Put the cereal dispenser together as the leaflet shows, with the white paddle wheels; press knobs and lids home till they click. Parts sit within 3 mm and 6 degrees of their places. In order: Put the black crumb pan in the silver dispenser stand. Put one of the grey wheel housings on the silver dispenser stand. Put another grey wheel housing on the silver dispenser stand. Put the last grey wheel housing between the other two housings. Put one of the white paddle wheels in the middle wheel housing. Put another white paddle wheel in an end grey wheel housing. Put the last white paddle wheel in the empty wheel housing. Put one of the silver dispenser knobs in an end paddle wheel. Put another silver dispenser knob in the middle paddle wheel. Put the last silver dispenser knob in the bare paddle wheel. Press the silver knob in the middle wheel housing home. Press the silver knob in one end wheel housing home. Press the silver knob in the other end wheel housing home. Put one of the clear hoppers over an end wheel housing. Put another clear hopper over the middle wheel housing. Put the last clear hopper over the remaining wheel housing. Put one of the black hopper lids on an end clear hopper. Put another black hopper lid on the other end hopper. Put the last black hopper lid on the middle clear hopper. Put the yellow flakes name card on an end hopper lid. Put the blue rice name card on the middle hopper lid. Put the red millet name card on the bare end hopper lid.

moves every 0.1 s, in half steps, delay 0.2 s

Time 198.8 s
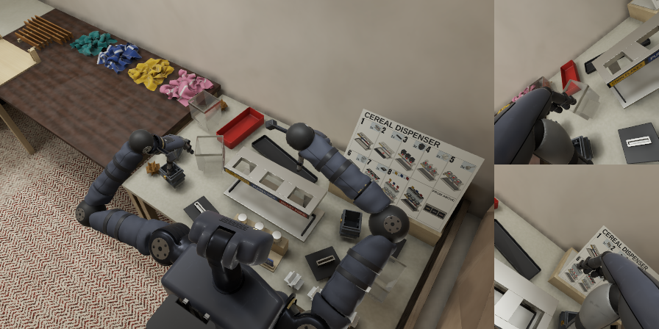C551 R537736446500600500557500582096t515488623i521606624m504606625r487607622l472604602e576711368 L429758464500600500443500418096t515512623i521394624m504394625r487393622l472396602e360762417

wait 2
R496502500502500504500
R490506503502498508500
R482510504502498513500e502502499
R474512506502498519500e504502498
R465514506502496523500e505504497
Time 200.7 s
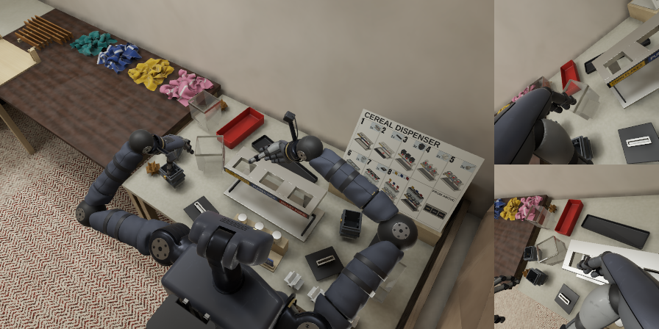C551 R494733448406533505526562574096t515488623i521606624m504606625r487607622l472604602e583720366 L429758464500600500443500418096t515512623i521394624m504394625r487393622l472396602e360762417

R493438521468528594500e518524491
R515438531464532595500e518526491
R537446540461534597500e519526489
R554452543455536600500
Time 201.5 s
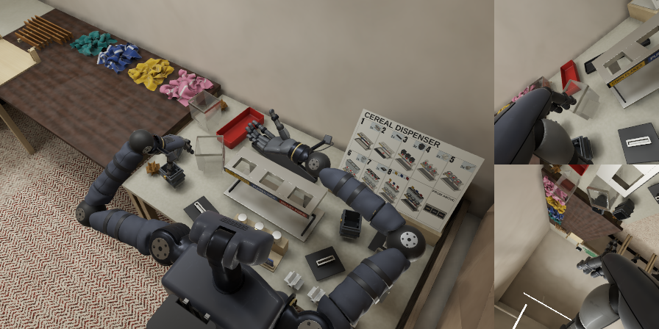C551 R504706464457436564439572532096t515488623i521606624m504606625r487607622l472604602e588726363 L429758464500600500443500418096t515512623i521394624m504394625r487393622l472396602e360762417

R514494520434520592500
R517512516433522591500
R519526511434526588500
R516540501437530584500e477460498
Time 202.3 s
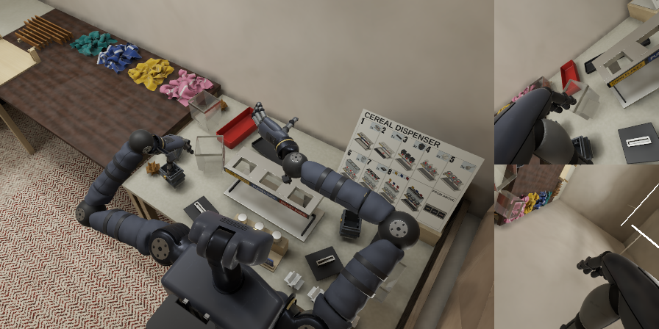C551 R515719469539528588414478546096t515488623i521606624m504606625r487607622l472604602e579708363 L429758464500600500443500418096t515512623i521394624m504394625r487393622l472396602e360762417

R565522493464564582500e491500509
R562520490470564575500
R554522483473562567500
R543522474473558560500
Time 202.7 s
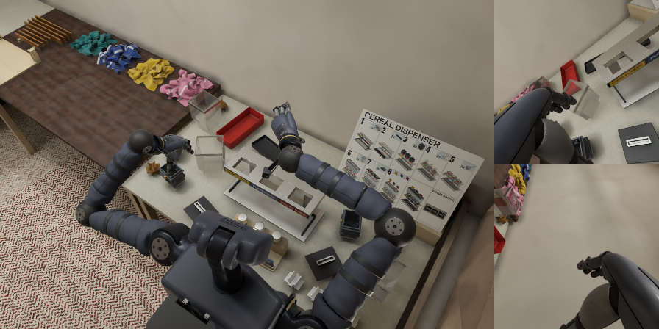C551 R529726465542573554465458584096t515488623i521606624m504606625r487607622l472604602e577707364 L429758464500600500443500418096t515512623i521394624m504394625r487393622l472396602e360762417

R534522470475556554500
R528520466477552549500
R521520465478546542500
R516516465479542535500e498508510
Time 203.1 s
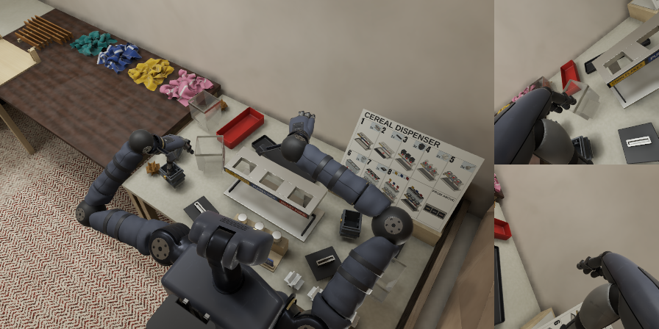C551 R534731458527592528512468594096t515488623i521606624m504606625r487607622l472604602e576709366 L429758464500600500443500418096t515512623i521394624m504394625r487393622l472396602e360762417

R511514468481538529500e496510511
R507512470483534524500e497506508
R507508472485528519500e498504505
R504504476487522515500
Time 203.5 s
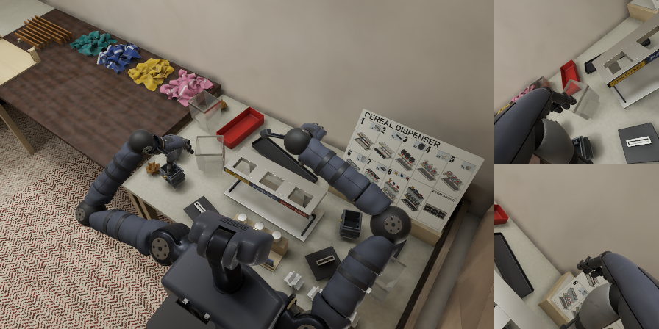C551 R536735451509599509544488589096t515488623i521606624m504606625r487607622l472604602e576710368 L429758464500600500443500418096t515512623i521394624m504394625r487393622l472396602e360762417

R502504481490516512500
R503502488493512508500
R501502493495508504500
hold
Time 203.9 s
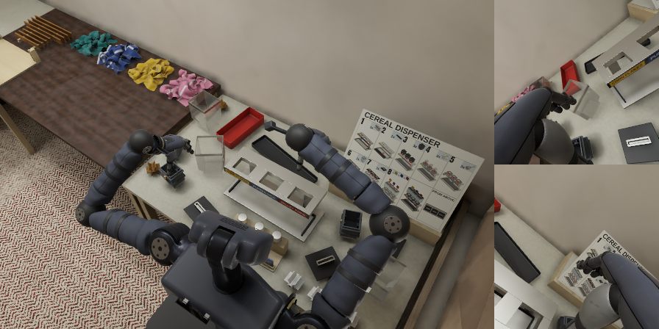C551 R537735446501600501556499583096t515488623i521606624m504606625r487607622l472604602e576710368 L429758464500600500443500418096t515512623i521394624m504394625r487393622l472396602e360762417

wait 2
R502500499
Li501500500r500505501
Lm501500500r500528499l501515506
Li502500500m502500500r501560478l505546502
Lr502558452l507563477
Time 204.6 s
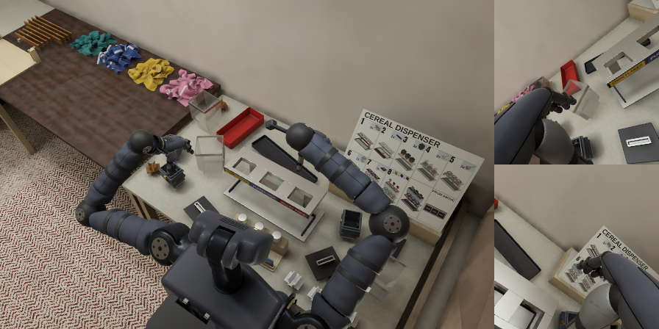C551 R537736446500600500557500582096t515488623i521606624m504606625r487607622l472604602e576710368 L429758464500600500443500418096t515512623i522394624m504394625r487397622l472396603e360762417

Lr504532448l506546454
Lr502507468l503517460
Lr500500489l501501482
Ll500498495
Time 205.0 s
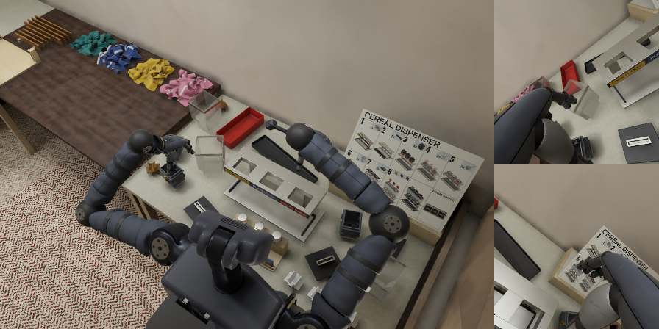C551 R537736446500600500557500582096t515488623i521606624m504606625r487607622l472604602e576710368 L429758464500600500443500418096t515512623i523394624m506394625r490460569l478462567e360762417

R500492500 L499506503t500494501i500510501m500507500r500500499l501499496
R500476500 L495522507498498496500t500488501i500515501m500512500
R500452500 L488544517496496491500t500487501i501513500m500512500
R497428499e474462493 L480566528496494487500t500487500i501511500m500512500
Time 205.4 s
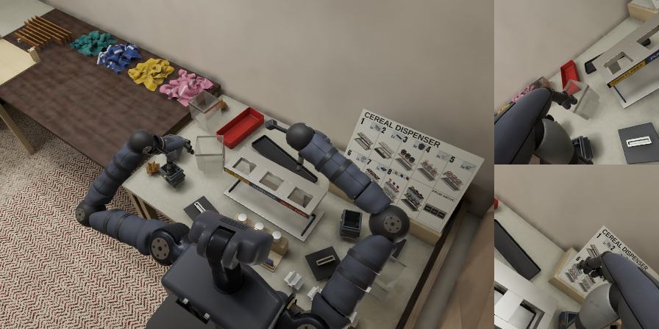C551 R537735446500600500557500582096t515488623i521606624m504606625r487607622l472604602e575710368 L429759464501600500443500418094t515509624i523401625m506398625r490460567l479461561e360763415

R497410499e462442485 L475584535495492485500t500488500i500512500m500512500
R499404498e457444485 L472592538494492483500t500487500i500513500m500512500
R499412498e459458493 L474594537496492482500t500488500i500512500m500512500
R502434499e466472499 L475592539496492482500t500489500i500512500m500512500
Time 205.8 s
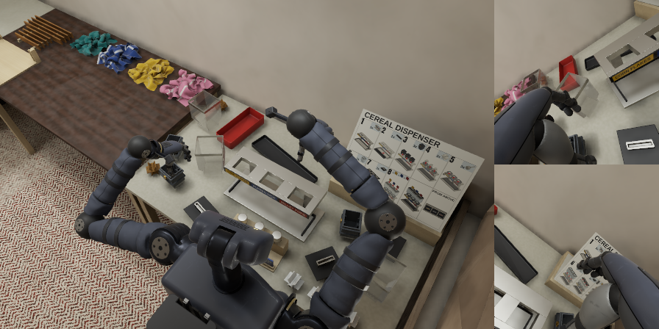C551 R537718446500600500557500582096t515488623i521606624m504606625r487607622l472604602e568699366 L425774470511599496447502415061t515492624i524418625m506414625r490460566l479461560e358773405

R501456502 L479582535495492485500t500490500i500507500m501512500
R501480502 L484562526497494488500t500491500i500505500m501507500
L488540517498496492500t500497500i500503500m500505500
L495518507t500497500i500503500m500503500
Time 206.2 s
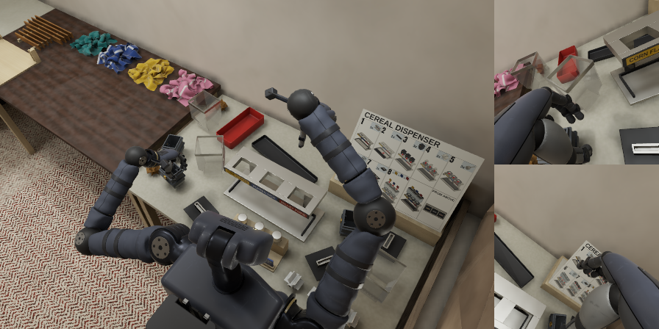C551 R536706446500600500557500582096t515488623i521606624m504606625r487607622l472604602e562695366 L420793478523597492452505412033t515478624i524431625m506429625r490460566l479461560e358779398

Lt500498499m500502499
R502500499 Lt501487497i499507499m500507498r500500498l500500498
Lt500499500i500501500m500501500r500500499l500501500
R500498500 Lt501492498i499504499m500504499r500500498l500500499
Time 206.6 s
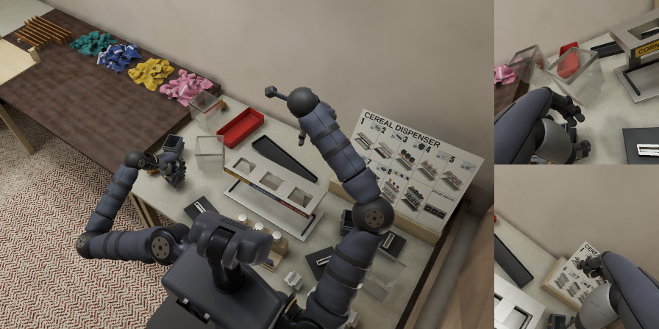C551 R537706446500600500557500582096t515488623i521606624m504606625r487607622l472604602e562695366 L419796479526596493453506412022t515472623i524435625m506434624r490460566l479461559e358780397

R500492500e500492500 L499494498t499504501i500496500m500497501r500500501l500500501e497488499
R499484498e502484499 L500484500e497478499
R499476498e502476499 L502474499e500472500
R502470499e502468499 L502468499e500468500
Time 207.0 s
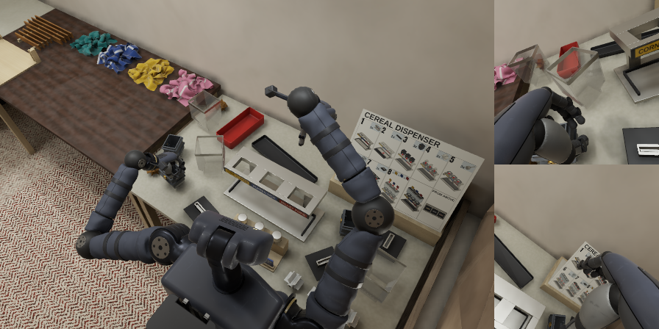C551 R537704446500600500557500582096t515488623i521606624m504606625r487607622l472604602e562694366 L419795479525596492453505412021t515470623i523435625m506434625r490460566l479461560e358778397

R502462499e500460500 L500460500e500462500
R500452500e497456499 L500452500e501458502
R499444498e494454501 L500446500e499454503
R499448498e496454500 L500448500e499454503
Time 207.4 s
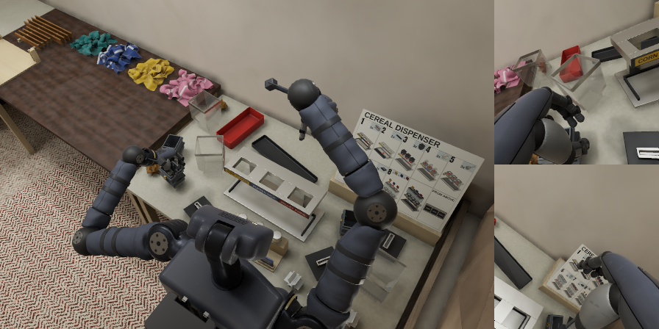C551 R537696446500600500557500582096t515488623i521606624m504606625r487607622l472604602e562685366 L419786479525596493453506412023t515472624i523433625m506433625r490460566l479461560e358770397

R500456500e500456500 L500456500e500456500
R501458502e500456500 L500456500e500456500
R500456500e500456500 L500456500e500458500
R499456498e500456500 L500456500e500458500
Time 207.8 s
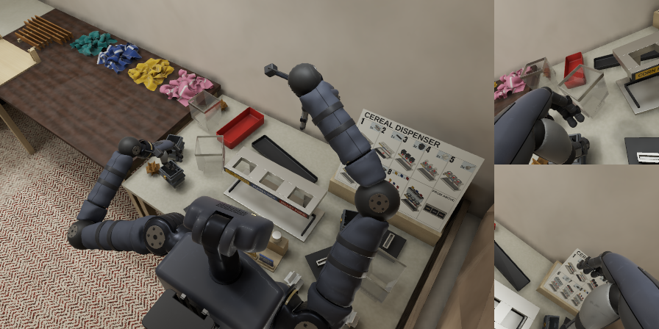C551 R537685446500600500557500582096t515488623i521606624m504606625r487607622l472604602e561676366 L419776479525596493453506412024t515472624i523433625m506433625r490460566l479461560e358760398

R499458498e502458499 L501460497e499458498
R502458499e500458500 L501458497e499458498
R503460501e500460500 L500458500e500458500
R500460500e500460500 L500460500e500458500
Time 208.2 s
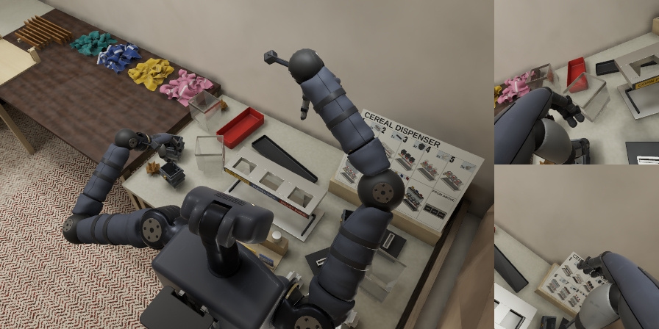C551 R537677446500600500557500582096t515488623i521606624m504606625r487607622l472604602e561666366 L419768479525596492453506412024t515472624i523433625m506433625r490460566l479461560e358751398

R500458500e500460500 L500458500e500458500
R500458500e500460500 L500458500e500460500
R500462500e502460499 L500460500e500460500
R499460498e500460500 L500460500e500460500
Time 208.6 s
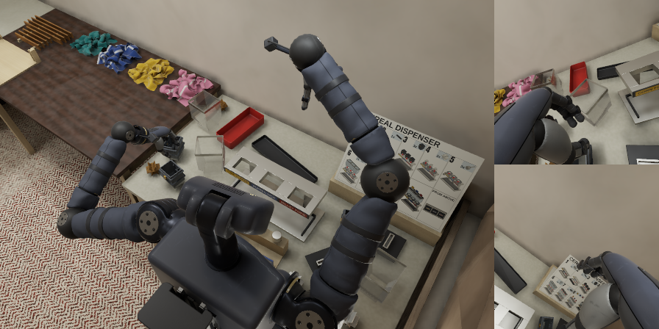C551 R537668446500600500557500582096t515488623i521606624m504606625r487607622l472604602e561658366 L419759479525596493453506412024t515472624i523433625m506433625r490460566l479461560e358742398

R502460499e502460499 L500460500e500460500
R502458499e500458500 L502458499e500460500
R500458500e500458500 L502458499e500458500
R499458498e500458500 L500458500e500458500
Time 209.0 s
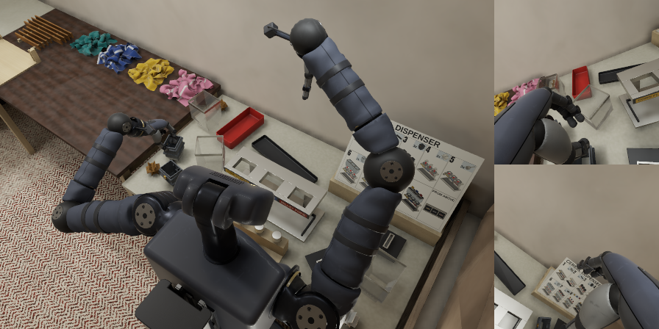C551 R537659446500600500557500582096t515488623i521606624m504606625r487607622l472604602e561649366 L419750479525596493453506412024t515472624i523433625m506433625r490460566l479461560e358733398

R500460500e502460499 L500460500e500458500
R500458500e500460500 L500458500e500458500
R502458499e500460500 L500458500e500460500
R502462499e502460499 L500460500e500460500
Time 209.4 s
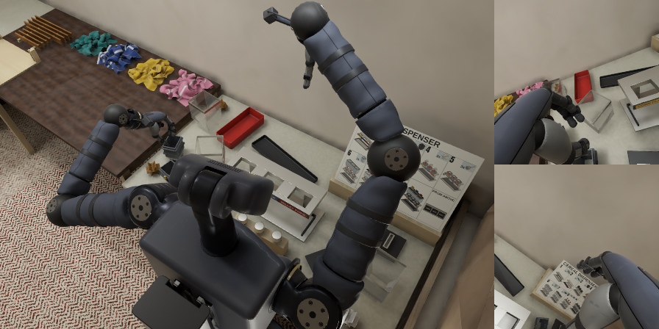C551 R537649446500600500557500582096t515488623i521606624m504606625r487607622l472604602e561640366 L419740479525596493453506412024t515472624i523433625m506433625r490460566l479461560e358724398

R500460500e502460499 L499460498e499460498
R500458500e500458500 L499460498e499458498
R499462498e503460501 L502464499e501460497
R499470498e508462498 L502470499e500462496
